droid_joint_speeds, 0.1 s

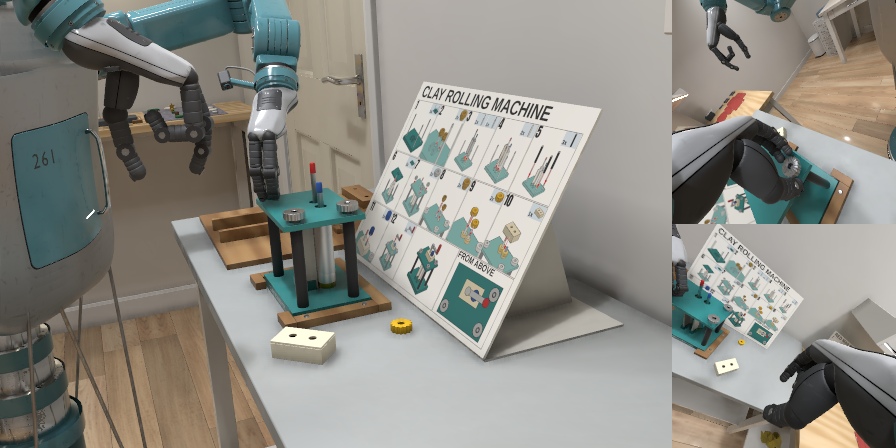R joints 62 66 -20 128 77 -95 32, 448 -302 263, 0 0 -100, 97 26 0, 24, tips 15 19 125, 15 74 125, 6 43 74. L joints 115 35 -108 111 107 -41 -15, 447 38 152, 0 1 -100, -13 99 1, 34, tips 15 -23 124, 24 -73 125, 6 -72 125. Torso joints 251. Base. Camera 730 -923 393, -19 94 -29, 98 17 -8

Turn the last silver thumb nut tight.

[-0.01, 0.01, 0.01, 0.00, 0.01, 0.01, -0.01, 0.74, 0.000, 0.000, 0.000, 0.000, 0.000, 0.000, 0.000, 0.000, 0.000, 0.46, -0.13, -0.44, 0.49, -1.58, 0.19, 2.71, 0.65, 0.000, 0.000, 0.000, 0.000, 0.000, 0.000, 0.000, 0.000, 0.000, -0.001, 0.000, 0.000, 0.00]
